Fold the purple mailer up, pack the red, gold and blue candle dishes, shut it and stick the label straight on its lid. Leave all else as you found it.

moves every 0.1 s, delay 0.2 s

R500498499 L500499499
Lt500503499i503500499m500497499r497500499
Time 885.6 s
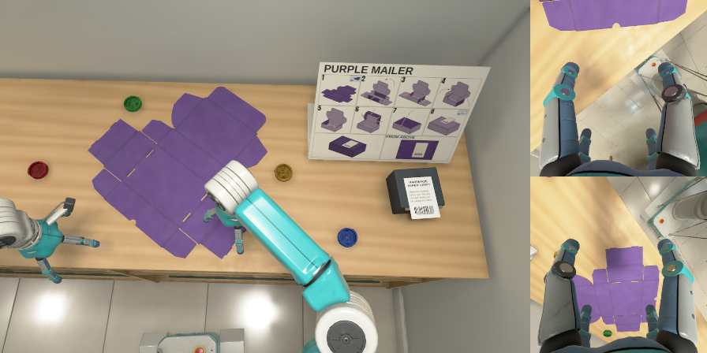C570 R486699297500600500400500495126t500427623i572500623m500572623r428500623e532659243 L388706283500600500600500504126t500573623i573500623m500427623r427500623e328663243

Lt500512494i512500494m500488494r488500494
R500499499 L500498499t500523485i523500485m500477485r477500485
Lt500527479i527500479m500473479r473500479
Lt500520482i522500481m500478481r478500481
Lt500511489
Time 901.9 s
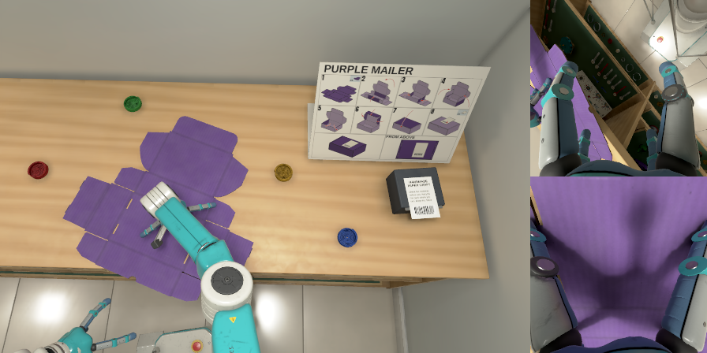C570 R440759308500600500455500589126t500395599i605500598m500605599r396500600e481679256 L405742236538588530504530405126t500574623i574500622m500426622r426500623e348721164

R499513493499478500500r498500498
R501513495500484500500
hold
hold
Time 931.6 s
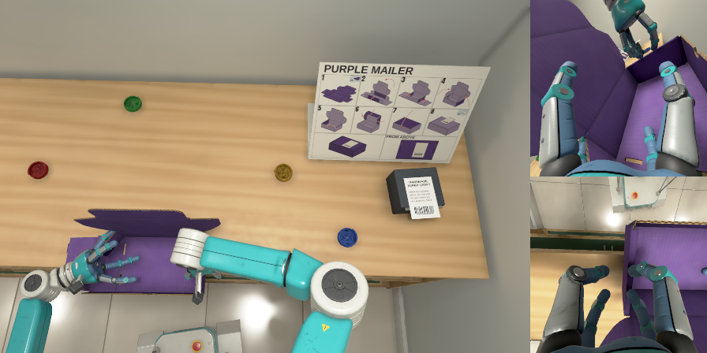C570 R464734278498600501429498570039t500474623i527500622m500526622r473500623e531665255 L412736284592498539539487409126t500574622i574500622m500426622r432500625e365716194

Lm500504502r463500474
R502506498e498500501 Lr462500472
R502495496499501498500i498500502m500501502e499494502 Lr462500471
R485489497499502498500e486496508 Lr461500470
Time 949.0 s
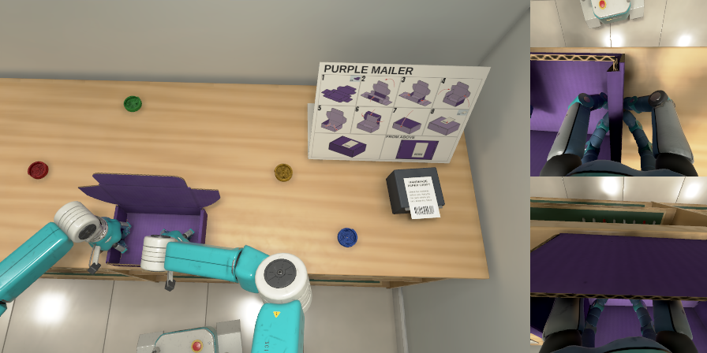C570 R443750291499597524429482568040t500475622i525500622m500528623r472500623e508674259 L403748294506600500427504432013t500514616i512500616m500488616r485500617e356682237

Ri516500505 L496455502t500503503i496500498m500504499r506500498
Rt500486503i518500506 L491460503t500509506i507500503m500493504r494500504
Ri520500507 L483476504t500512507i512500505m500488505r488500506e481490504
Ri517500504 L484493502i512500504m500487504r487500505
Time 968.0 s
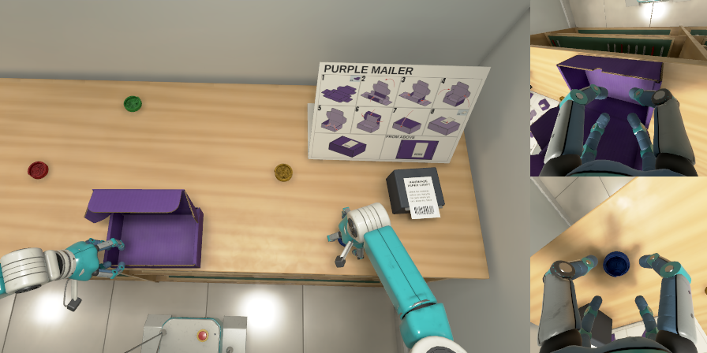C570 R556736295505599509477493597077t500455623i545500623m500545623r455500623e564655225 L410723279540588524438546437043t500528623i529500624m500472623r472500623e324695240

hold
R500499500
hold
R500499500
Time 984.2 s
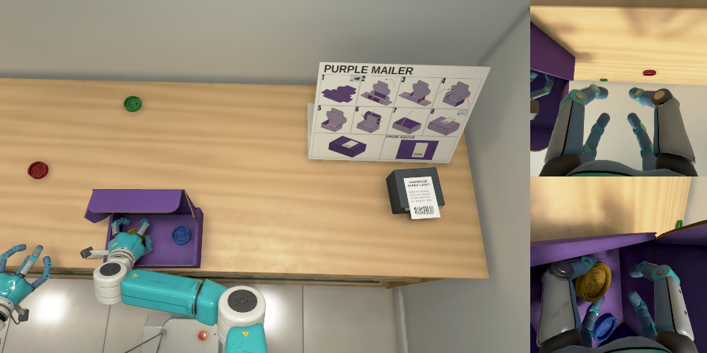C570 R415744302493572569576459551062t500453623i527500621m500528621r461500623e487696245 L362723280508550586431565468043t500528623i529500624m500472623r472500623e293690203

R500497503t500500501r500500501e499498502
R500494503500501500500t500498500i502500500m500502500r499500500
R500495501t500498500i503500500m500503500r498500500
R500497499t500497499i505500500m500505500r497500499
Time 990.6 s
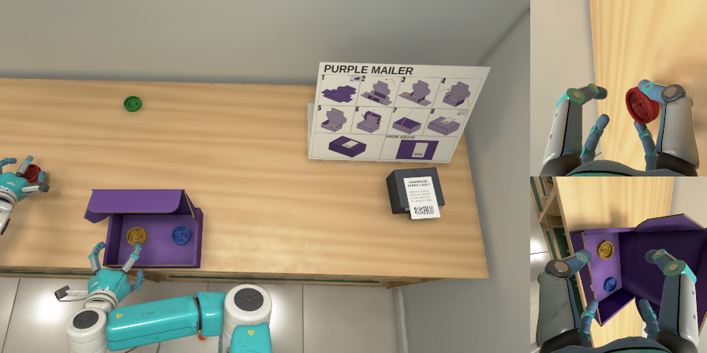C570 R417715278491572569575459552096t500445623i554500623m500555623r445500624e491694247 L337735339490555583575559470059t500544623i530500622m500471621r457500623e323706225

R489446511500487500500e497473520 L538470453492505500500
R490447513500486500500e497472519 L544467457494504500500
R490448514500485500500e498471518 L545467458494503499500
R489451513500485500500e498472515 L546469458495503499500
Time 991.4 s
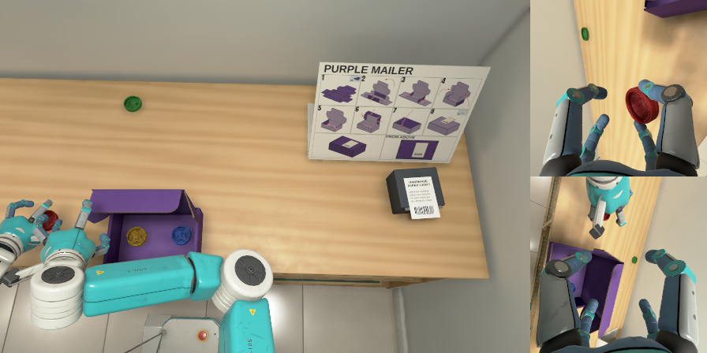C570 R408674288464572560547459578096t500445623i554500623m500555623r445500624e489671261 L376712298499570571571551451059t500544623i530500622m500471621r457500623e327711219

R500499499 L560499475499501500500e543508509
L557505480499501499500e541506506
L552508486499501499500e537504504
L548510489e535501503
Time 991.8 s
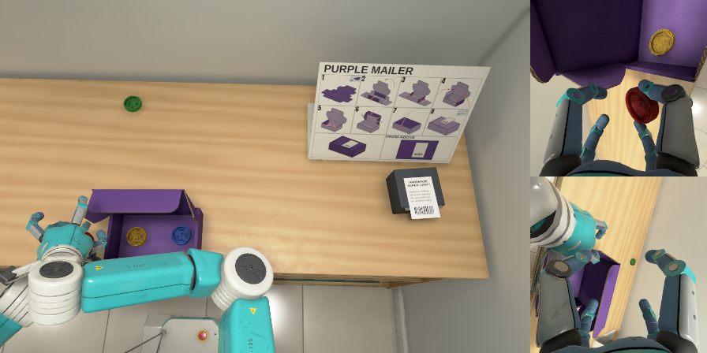C570 R408674288464572560548459578096t500445623i554500623m500555623r445500624e489671261 L399712289500571570571550449059t500544623i530500622m500471621r457500623e345714222

L548511491
L548513492
L547514493
L532509496
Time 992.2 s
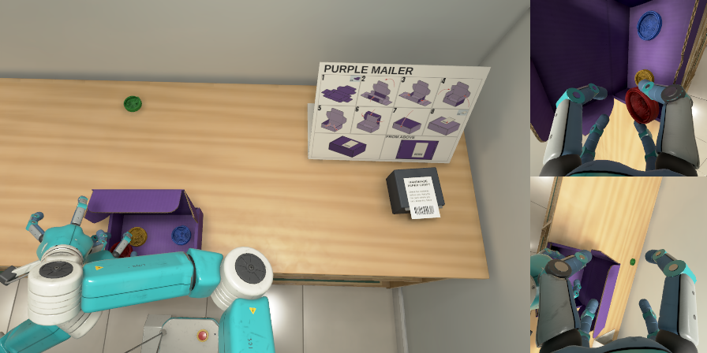C570 R408674288465572560548459578096t500445623i554500623m500555623r445500624e489671261 L422719284500572570571549449059t500544623i530500622m500471621r457500623e361714223

L512503498
hold
hold
hold
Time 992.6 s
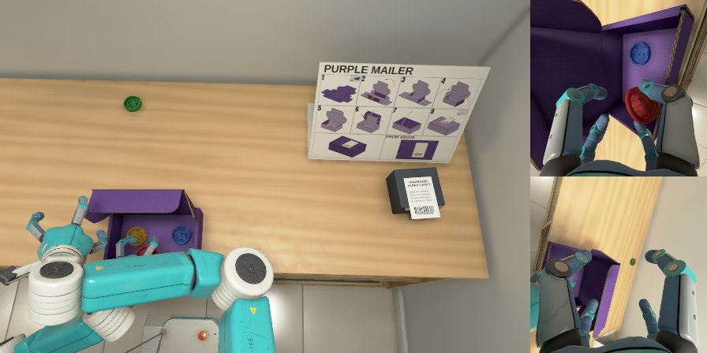C570 R408674288465572560548459578096t500445623i554500623m500555623r445500624e489671261 L428721284501572570571549449059t500544623i530500622m500471621r457500623e367714222

hold
hold
L500498500
hold
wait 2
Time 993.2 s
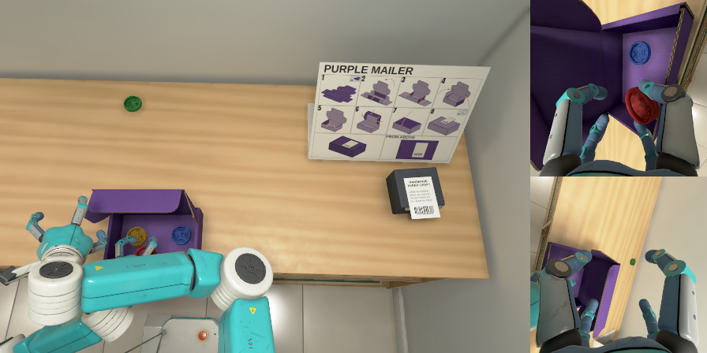C570 R408674288465572560548459578096t500445623i554500623m500555623r445500624e489671261 L428721284501572570571549449059t500544623i530500622m500471621r457500623e367714222

L497519507e491501501
L495539516
L495546520
L498543520
L500531515
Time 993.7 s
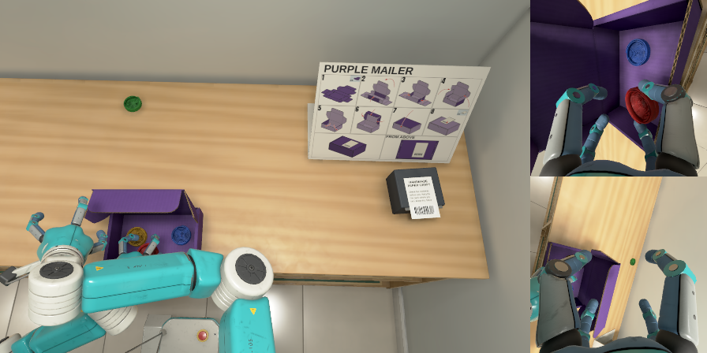C570 R408674288465572560548459578096t500445623i554500623m500555623r445500624e489671261 L427732288501572569571549449059t500544623i530500622m500471621r457500623e363714222

L500520510
L501510506e499498504
L501504503t500494499r509500498
L500499502t500498500r503500500
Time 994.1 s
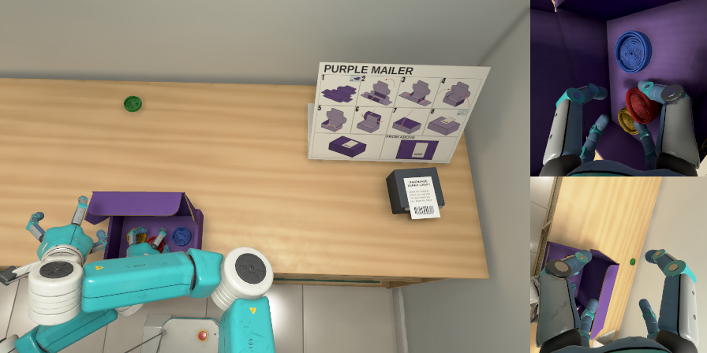C570 R408674288465572560548459578096t500445623i554500623m500555623r445500624e489671261 L427745295501572569571549449059t500544623i530500622m500471621r457500624e363714223

L499496503t500501500i501500500m500499500r499500500
L500496502t500502500i502500500m500498500r498500500
L500496500t500503500i504500500m500496500r497500500
Lt500504500i505500500m500495500r497500500
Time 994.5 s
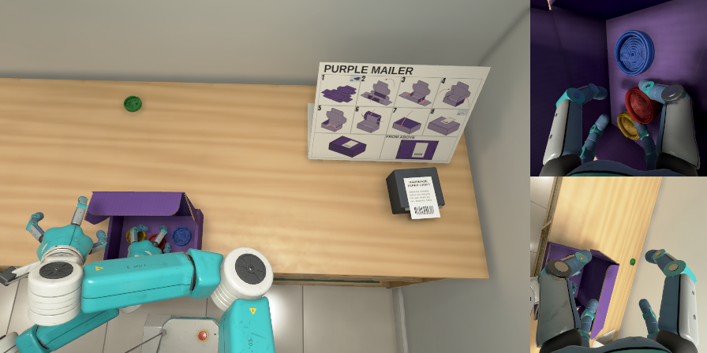C570 R408674288465572560548459578096t500445623i554500623m500555623r445500624e489671261 L427745296501572569571549449061t500545623i530500622m500471621r455500624e363713224

Lt500512500i520500501m500480502r488500500
Lt500512500i521500502m500478502r488500500
Lt500506500i517500501r493500500
Lt500499500i509500500m500490500r499500499
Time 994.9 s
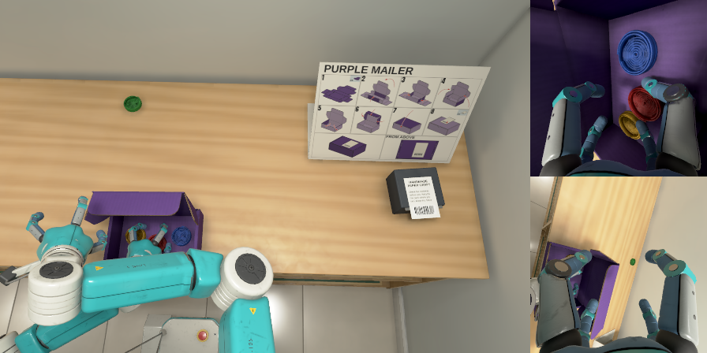C570 R408674288465572560548459578096t500445623i554500623m500555623r445500624e489671261 L427744296501572570571549449081t500554623i541500623m500460623r448500624e363713224

R507502498501498499500i501500500
R528513495501492497500
R549522494501487494500t500499500m500501500
R559524495501484493500
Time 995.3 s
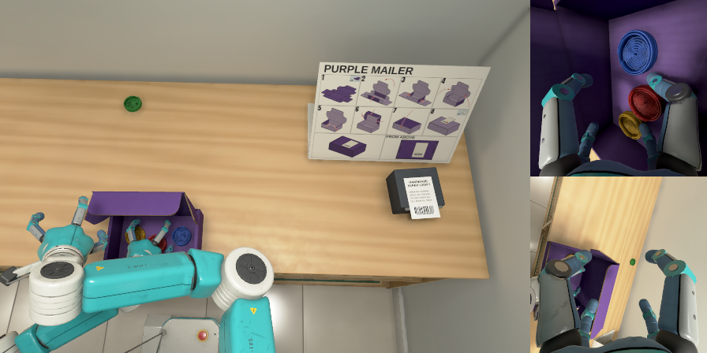C570 R410675288464572560545457579096t500445623i555500623m500555623r445500624e495674261 L426744296501572570571549449096t500556623i554500623m500446623r445500623e363713224

R559523496501482492500i501500500r499500500e573506480 L501493497
R559521499502479491500t500499500m500501500 L500478489
R560520503502477490500t500499500i502500500 L500464482
R560520506502475488500i501500500m500501500 L500457479e502499500
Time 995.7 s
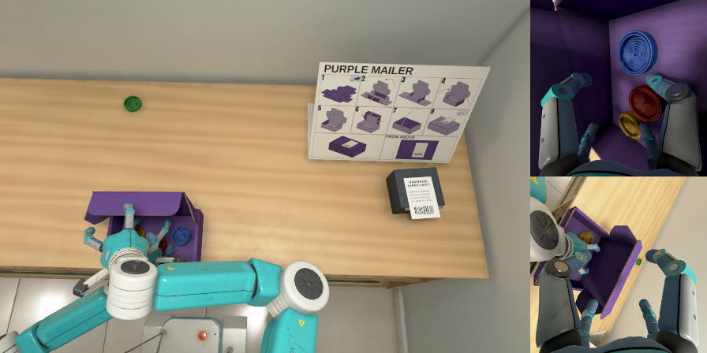C570 R438687286457576550514451586098t500444623i555500623m500555623r444500624e526677252 L427740294501572570571549449096t500555623i554500623m500446623r445500623e363714223

R558522509503472487500t500499500i501500500m500502500r498500500 L500458478e504498502
R556525514504468486500t500499500i501500500 L500464472e505501497
R552528517504464484500t500498500i502500500 L497470469499500500500t500499500r501500500e502503493
R545531519505461482500t500499500 L485476478498502496500e490505492
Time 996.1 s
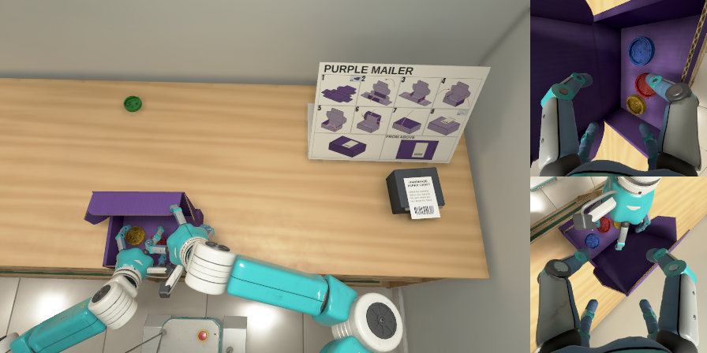C570 R461696288455582536474449582100t500443623i556500623m500557624r443500624e550669238 L427725286501572570571549449096t500555623i554500623m500446623r445500623e364714222

R537534521505460482500t500499500m500501500 L471480492497504491500t500498500i499500500m500501500r502500500e474506492
R527538522505460482500 L454484508494508485500t500492500i490500500m500510500r510500500e457506490
R519539521505462482500 L444485519492511480500t500496500i496500500m500504500r504500500e446503488
R510538519504465483500 L443487524491512477500t500493500i489500500m500511500r512500500e447498488
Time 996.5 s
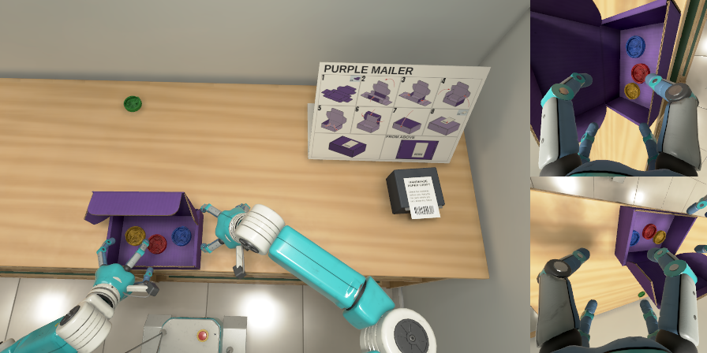C570 R480711297462591517423459549102t500442623i558500623m500558624r443500624e551665239 L418715279512574566572540443095t500554623i554500623m500446623r446500623e354716219

R503535517504469486500 L447490526491512476500t500503500i499500500m500501500r501500500
R501522511503480491500 L453495530490513473500t500499500e475497493
R501508504 L458500534488515470500i496500500m500504500r503500500e499499502
R501500500501499499500 L467503533489516469500t500489499i481500497m500519497r520500497e506496514
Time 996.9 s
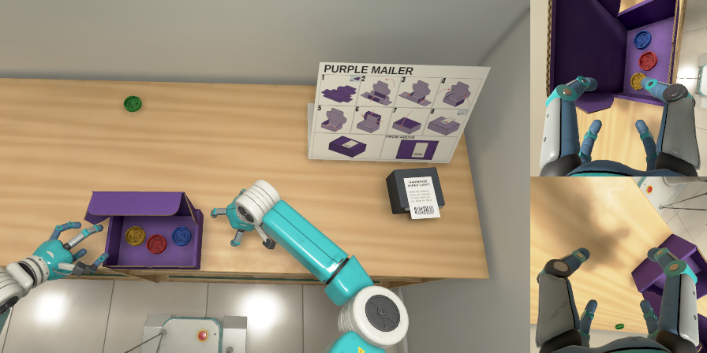C570 R484728304478597507403477503103t500442623i558500623m500558624r443500624e542667247 L395711289548572550568506427082t500549624i546500623m500454623r454500623e335715214

L481507529491514471500t500496500i499500500m500501500r502500500
L489511526491513474500
L494512523491512476500t500499500i506500501m500494501r493500501
L500512518493509481500t500499500i502500500
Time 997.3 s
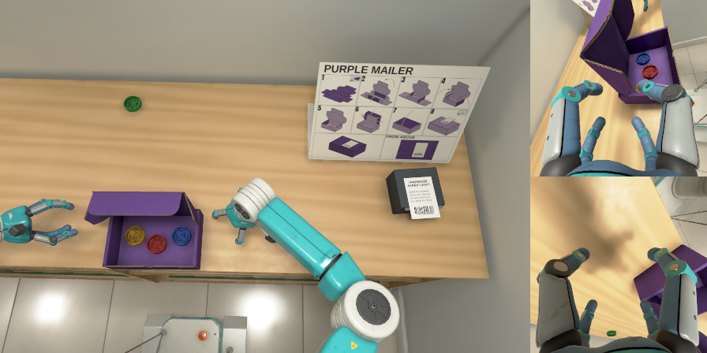C570 R484729305479598507402479500103t500442623i558500623m500558624r443500624e542667247 L383713303584548525544468416069t500543623i538500623m500462623r462500622e337712223

L505512512494507485500
L507512509495507487500
L507512510495507488500
L506512511495506488500
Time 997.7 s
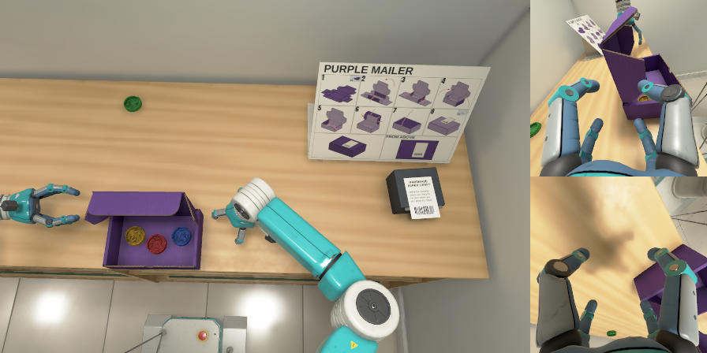C570 R484729305479598507402479500103t500442623i558500623m500558624r443500624e542667247 L385719311597522507517449416072t500543623i542500623m500457623r457500623e340706235

L505509507496505490500
L502504502
hold
hold
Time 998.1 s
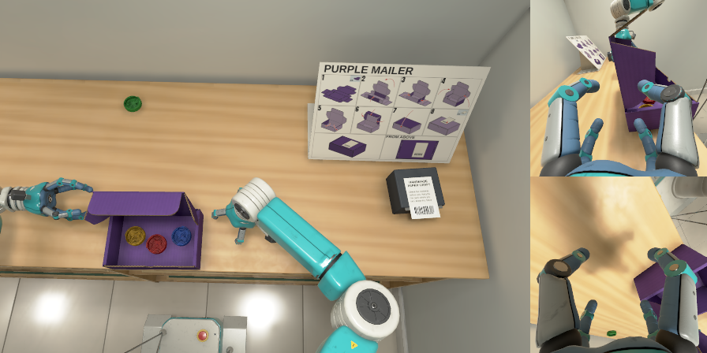C570 R484729305479598507402479500103t500442623i558500623m500558624r443500624e542667247 L387722314600508499503443418072t500543623i542500623m500457623r457500623e343697246

L500499499
R488506499 L511502499
R469518497 L531507497
R464521497 L536509496
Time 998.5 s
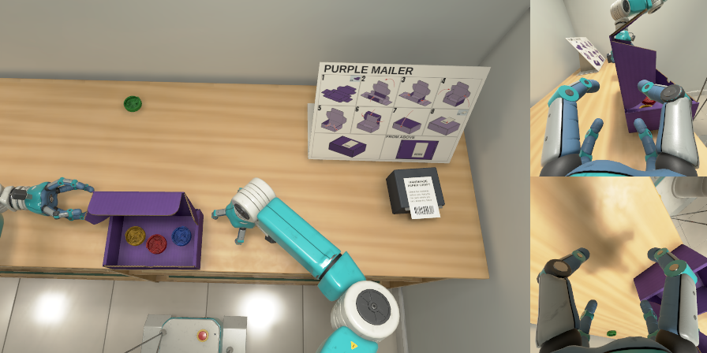C570 R484729305479598507402479500103t500442623i558500623m500558624r443500624e540668247 L387722314600509499504443418072t500543623i542500623m500457623r457500623e344698245

R477514498 L524508497
R489507499 L511507498501500502500
R496505499 L506506499502500506500
R499505499 L505505498505501511500t500499500
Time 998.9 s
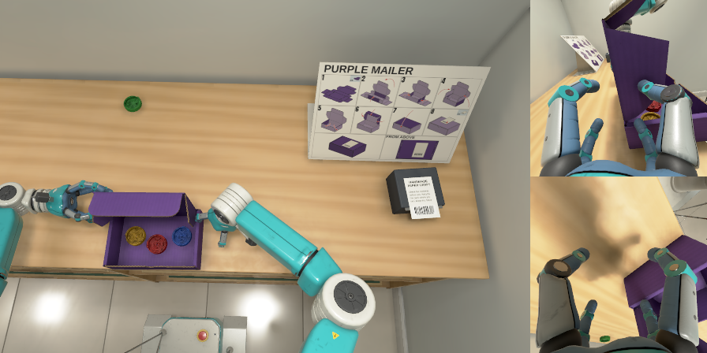C570 R472737305479598507402479500102t500442623i558500623m500558624r443500624e533673250 L399726313600509499504443418072t500543623i542500623m500457623r458500623e349699245

Rm500502500 L506502496511502517500
Rm500503500 L507500493519505519500r492500501
L507500490526508516500r489500502
L506500487532512512500r487500502
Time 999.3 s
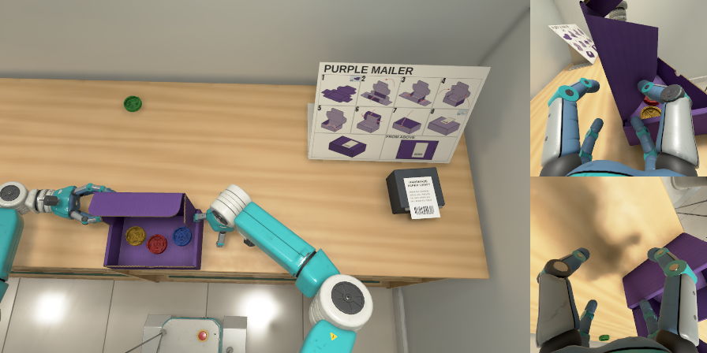C570 R471737305478597508403478500102t500442623i558500623m500557623r443500624e533674250 L401727312596528498511455411072t500542623i543500623m500457623r465500622e348703240

Rm500503500 L504500484535515508500r485500502
L502502482536517504500r483500502
L501505481536518501500r482500501
R499503498 L499507481535518500500r480500501
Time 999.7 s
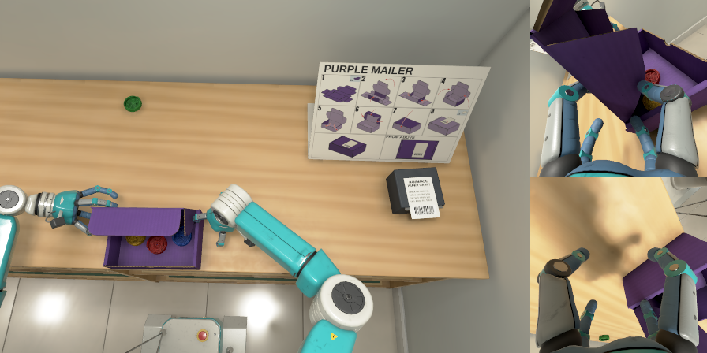C570 R472737305477597508403477500103t500442623i558500623m500558623r443500624e533674250 L403727306590543499498503400072t500542623i541500623m500457623r466500622e346707234

L498510481535518500500i502500500r479500501
R502496496 L498510485527515500500i502500500r477500501
R508485493m500501501 L499509491512508500500r476500500
R509467486500504498500m500499501 Lr475500500
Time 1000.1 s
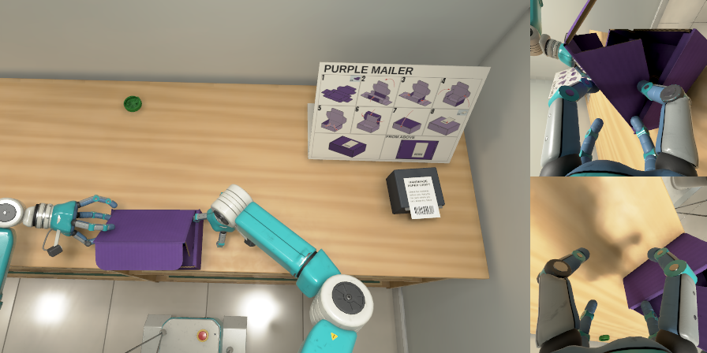C570 R472737305478597508403477500104t500442623i558500623m500560623r443500624e533673249 L402728300590544500475552418071t500542623i542500623m500457623r465500622e343710228

R501451475500512498500 L501507496499501501500r474500500
R492447467500521497500m500498500 Lr473500500
R485453464500528497500 Lr472500500
R474463468500535496500e486499511 Lr471500499
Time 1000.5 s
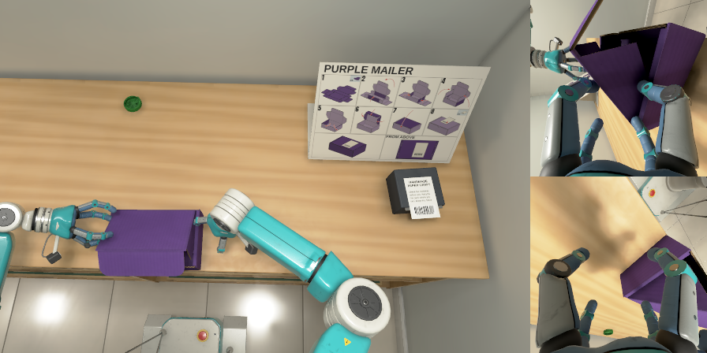C570 R473722296482598510403480512104t500442623i558500623m500560624r443500624e541666248 L402728299590544500472558423071t500542623i542500623m500457623r463500622e342711228

R461475475500541496500e462508522 Lr470500499
R448483480501543496500e443508529 Lr470500498
R438489482502539496500e430490534 Li502500501r469500498
R433495485503531496500e427477531 Lr468500498
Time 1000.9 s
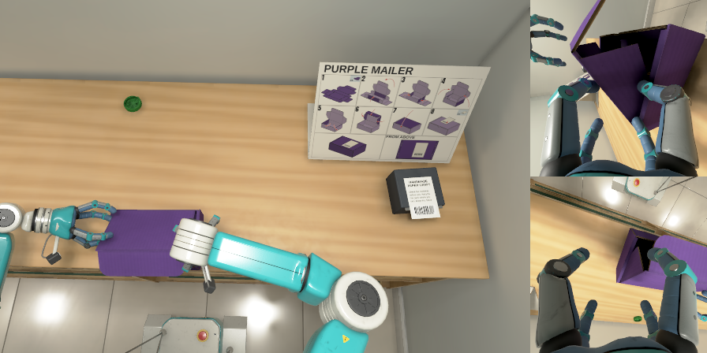C570 R460708283495598518423485561103t500442623i558500623m500558623r443500624e527667256 L402728299590544500472558423071t500542623i542500623m500457623r462500623e342711228

R435506488504517498500e430485519 Lr467500498
R446513491504505499500e444498507 Lr466500497
R471509495e471503501 Lr465500497
hold
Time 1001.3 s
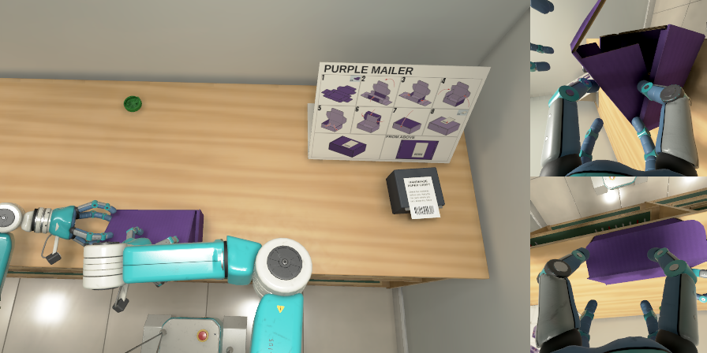C570 R431708277506597523449484584103t500442623i558500623m500558623r443500624e498661265 L402728299590544500472558424071t500542623i543500624m500457623r462500623e342711228

Lr464500496
Lr463500496
Li501500500
Lr462500495
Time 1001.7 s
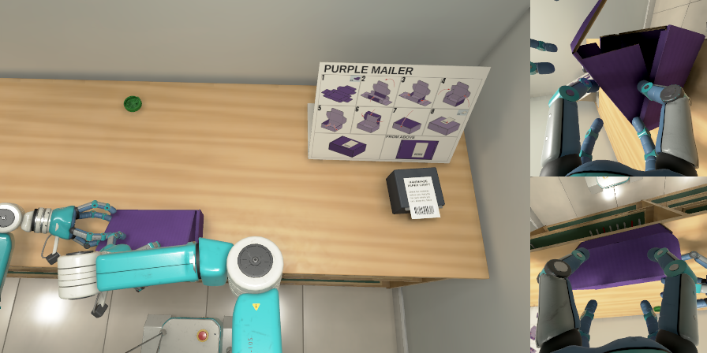C570 R427709276506597524449483584103t500442623i558500623m500558623r443500624e496662265 L402728299590544500472558424071t500542623i543500624m500457623r461500623e342711228

R500500502 Li501500499
Lr462500495
R500500502 Lr462500495
Lr461500494
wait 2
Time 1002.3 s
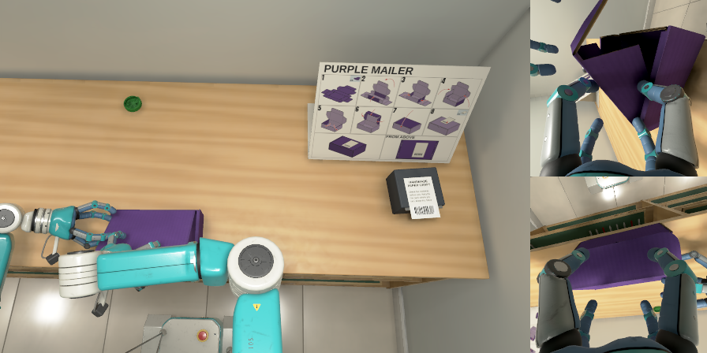C570 R427710277506597524449483584103t500442623i558500623m500558623r443500624e496662265 L402728299590544500472558424071t500542623i543500623m500457623r460500623e342711228

R498508504 Lr461500494
R495520508500499500500 Lr461500494
R495523511 Li501500501
R497520513
R499516515499500501500 Li500500501r460500494
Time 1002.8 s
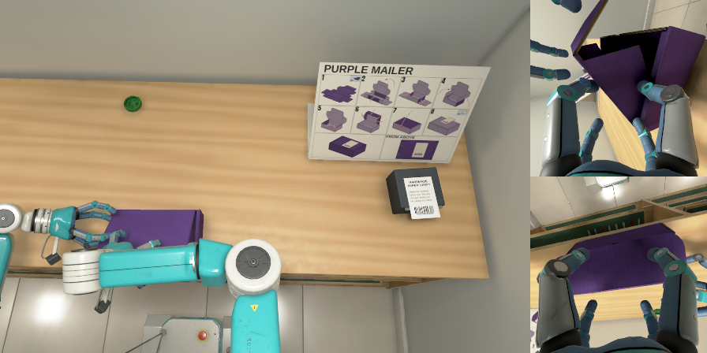C570 R426716280506597524448483584103t500442623i558500623m500558623r443500624e494665264 L402728299590544500472558424071t500542623i543500623m500457623r460500623e342711228

R500513516498500501500 Li499500500r460500493
R500510516497500500500
R500508515497500501500
R500509511496500501500i499500500
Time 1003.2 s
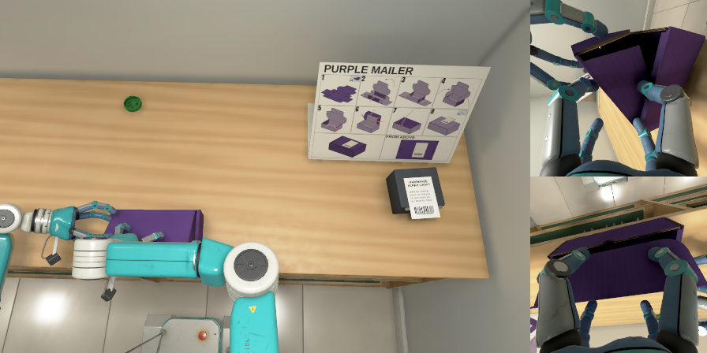C570 R425723286505598520448486584103t500442623i559500623m500558623r443500624e494667263 L402728298590544500472558424071t500542623i543500623m500457623r459500623e342711228

R501512505494501501500 L499510500497500500500
R500510503
R500506503i496500501r502500500
R500504504499502501500i495500501
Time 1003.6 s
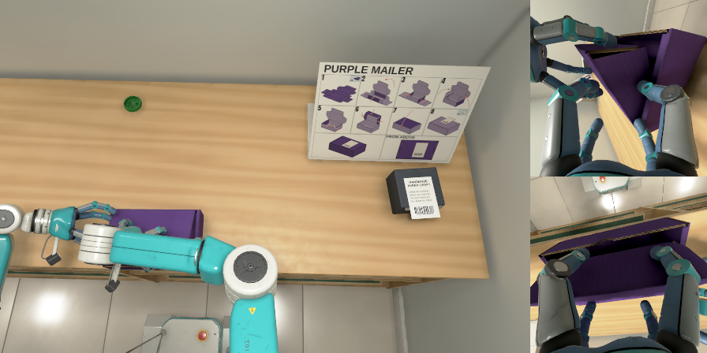C570 R425726287504599514447490584103t500442623i561500622m500558623r438500622e493668263 L402727298590543500472559424071t500542623i543500623m500457623r458500622e342711228

Rr505500501 Lr463500494
Ri494500501
R501507501500502501500r506500502 Lr464500494
R501512496501502501500i493500501r507500502
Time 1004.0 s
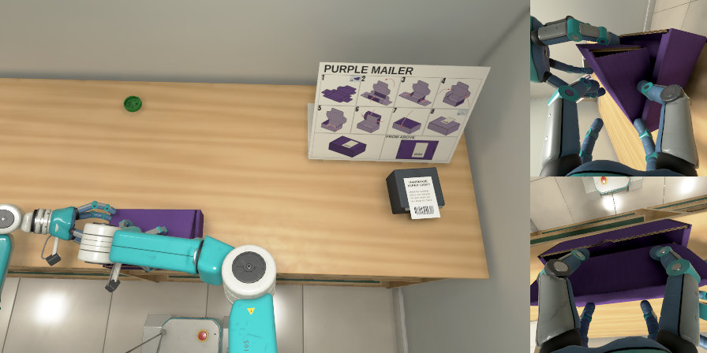C570 R425726287504599514446490584103t500442623i561500622m500558623r438500622e493668263 L402727298590543500472559424071t500542623i543500623m500457623r458500623e342711227

R501515494499503501500r508500502
R502515492496503502500r509500502
R501514492492497503500i494500501r511500502 Lr464500495
R498512494489489504500 Lt500499500r464500495
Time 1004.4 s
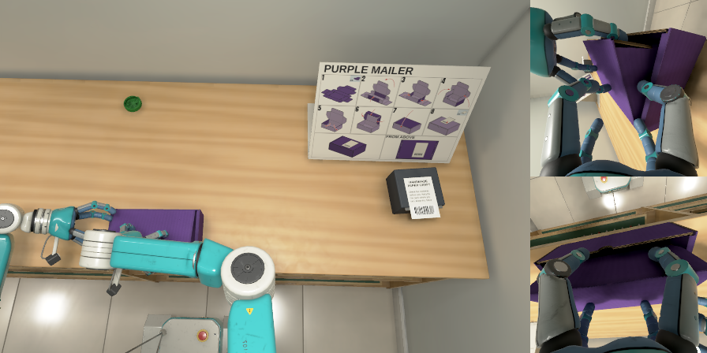C570 R425730284505599514447491584103t500442623i559500623m500558623r437500622e493671262 L402728298590543500472559424073t500543623i543500623m500457623r458500622e342711227

R496510497490487503500r512500502 L495504498
R495510499492489502500r511500502 L489494497496499500500i497500500m500504500r486500501
R496507499495491501500i499500500m500497501r508500502 L473485498t500492499i488500498m500512498r509500499
R496505498497494501500i502500500m500497501 L460478499t500488498i480500496m500519496r527500496
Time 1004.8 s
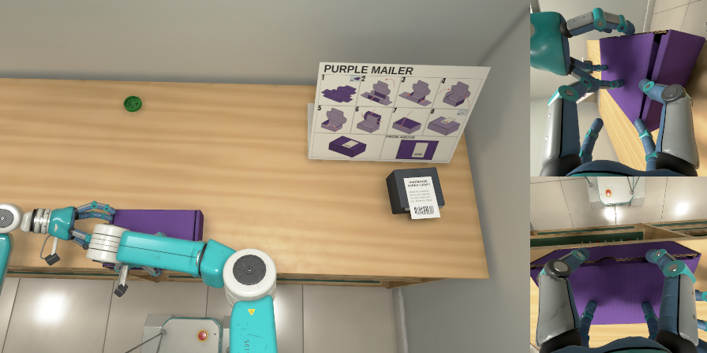C570 R425734283501600503434498575105t500442623i554500624m500560623r444500623e492673261 L401726298590544500471558424072t500543623i542500623m500458623r450500624e341711227

R498504498498496501500i503500500 L468480499499499500500t500501500i503500500m500496500r509500500
Ri504500500m500497501r504500501 L486490500r497500500
Ri503500499m500497500
Rr503500500 L500499500
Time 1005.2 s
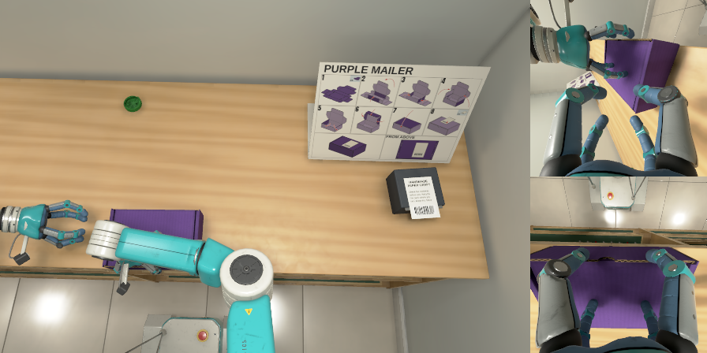C570 R424734283500600502429499571104t500442623i557500624m500559623r445500624e492672261 L389720298590544500472557422067t500541623i539500623m500461623r461500623e334709227

Rr502500500
R498489498498500500500r501500500 L499495500
R497469498t500502500i498500500m500496500 L497488500
R507458501498496496500m500499500r499500500e503475510 L496484500
